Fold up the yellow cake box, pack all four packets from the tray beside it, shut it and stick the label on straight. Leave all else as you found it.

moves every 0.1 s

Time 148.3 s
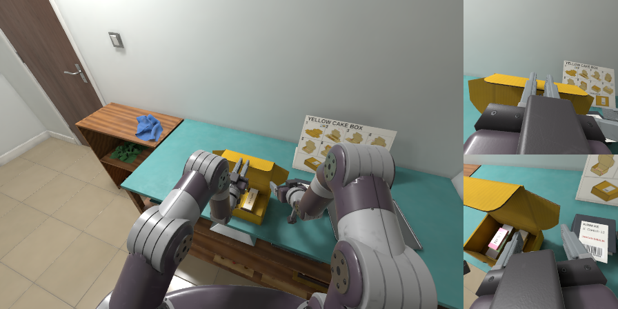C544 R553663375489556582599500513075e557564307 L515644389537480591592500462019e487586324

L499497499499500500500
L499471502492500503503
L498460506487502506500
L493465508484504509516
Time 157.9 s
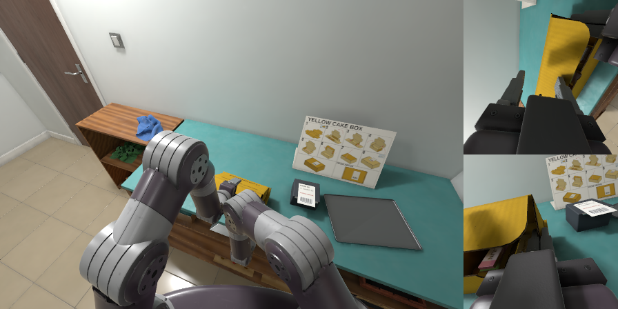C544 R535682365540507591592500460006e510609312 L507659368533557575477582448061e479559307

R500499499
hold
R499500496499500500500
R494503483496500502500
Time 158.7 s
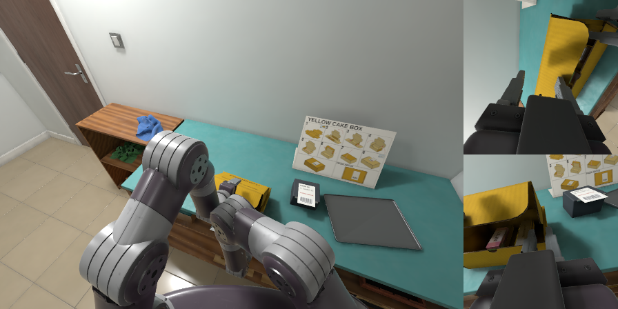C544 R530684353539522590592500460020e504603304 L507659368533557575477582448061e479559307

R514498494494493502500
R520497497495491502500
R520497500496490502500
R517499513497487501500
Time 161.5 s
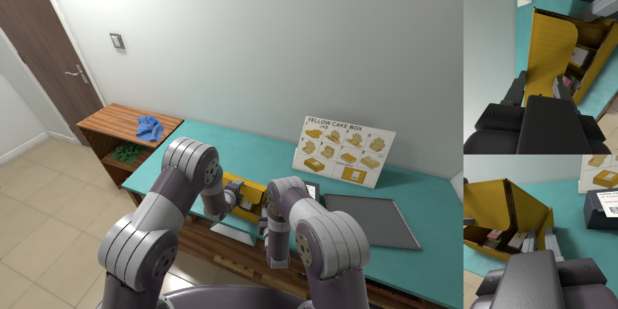C544 R540686363500527596600501500020e537603321 L510669375533557575476582448047e483568315

L503514505
L501517502500500500497
L500518500
L499519498
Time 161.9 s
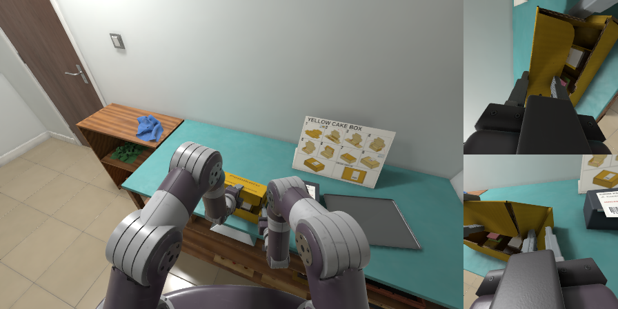C544 R540686363500527596600501500020e537603321 L510676374533557575477582448045e485574318

L498520496
L497520495499500500500
L499514495495500502500
L502506495491500504500
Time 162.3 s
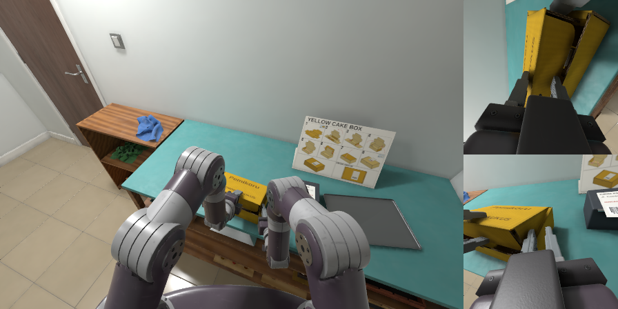C544 R540686363500527596600501500020e537603321 L509682371532561572475579444045e486579320

L504502494488500505500
L504501494487500506500
L499502495486500507500
L493503496485500507515
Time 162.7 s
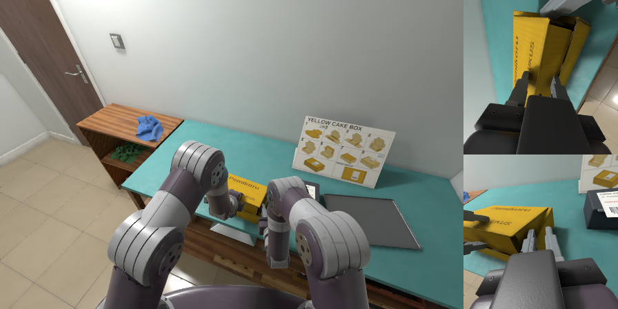C544 R540686363500527596600501500020e537603321 L510683369526576559469565430044e486573317

L491510492488500505500
L492518490492500503500
L495519492
L498516496
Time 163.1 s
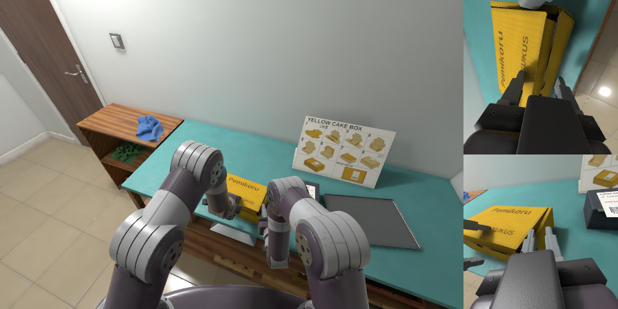C544 R540686363500527596600502500020e537603321 L507689365523583552467556425060e485574319

L499510498
hold
L500501500
hold
R501509498 L500501500
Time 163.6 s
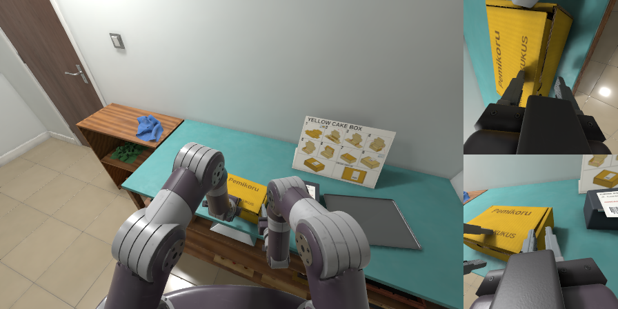C544 R540686363500527596600501500020e537603321 L507691365523582552467557425060e486576320

R501503499 L500506500
R501493498 L500511500
R503469498 L500510500
R504444497
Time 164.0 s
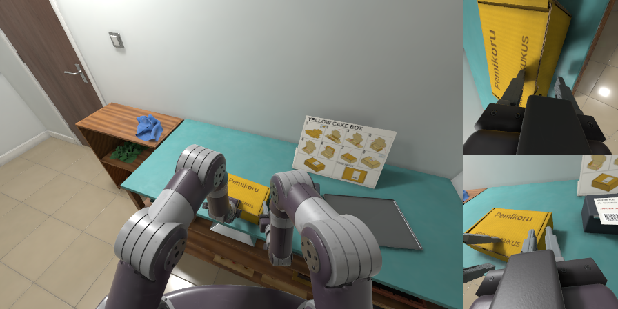C544 R541678361500531595600501500020e538595318 L507694364523583551467556424060e486578319

R505434496499499499500 L500492498
R502439500499498498507 L498480498
R491470519493494493500 L492461498500498501500
R479503539487489488510 L482449497500496501500
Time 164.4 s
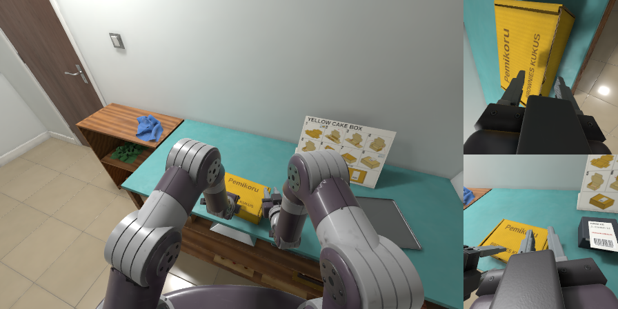C544 R539660367496538592600494507034e542570309 L504682364522583552468556424060e483571317

R473521549484484484500 L466455503500492500500
R472525548483482482506 L451469512500488500500
R476522543483481480500 L440484516500484500500
R481516538484481479507 L435495515500483500500
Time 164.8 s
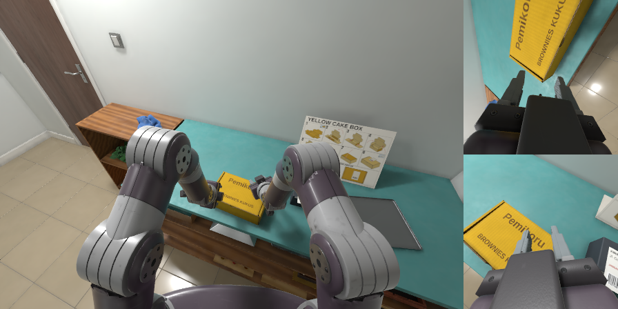C544 R528670387487561578589473536047e541571315 L484671368513583555483556419060e471559310

R487510534485481478500 L432499512500482501500
R490506530486481478506 L431499509500482501500
R492501526486480480500 L431499504500482501500
R494497523486479481506 L435500501500483501500
